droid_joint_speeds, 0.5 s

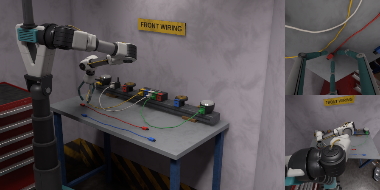R joints 72 31 -108 116 57 -58 -84, 449 42 54, 6 27 -96, -100 4 -5, 39, tips 0 -26 200, 22 13 199, -22 13 199. Torso joints 527. Base. Camera -1344 -1517 885, 81 50 -32, 52 -85 0

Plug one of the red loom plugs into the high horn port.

[-0.01, -0.03, -0.01, -0.02, 0.00, 0.00, -0.01, 0.78, 0.000, 0.000, 0.000, 0.000, 0.000, 0.000, 0.000, 0.000, 0.000, 0.000, 0.000, 0.000, 0.000]
